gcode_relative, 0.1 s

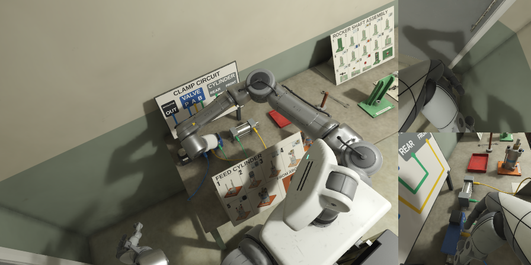R 610 29 1020, 60 12 -79, -23 -92 -31, 12, tips 16 30 122, 18 71 123, 7 47 80, -11 43 71. L 406 472 1143, 85 -27 -45, -5 -89 45, 27, tips 14 -18 124, 17 -75 124, 6 -47 80, -11 -43 71. Base. Camera 23 256 1990, 54 -20 -82, -57 -81 -17

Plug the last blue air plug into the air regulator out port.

T1 G91 G1 X-0.7 Y-8.6 Z13.1 A2.4 B-0.9 C0.1 S12.5
T2 G91 G1 X2.6 Y-3.0 Z-10.9 A-3.1 B1.8 C1.4 S18.0
T2 M100 (thumb) -0.2 -1.1 -0.2
T2 M100 (index) -0.6 1.5 -0.1
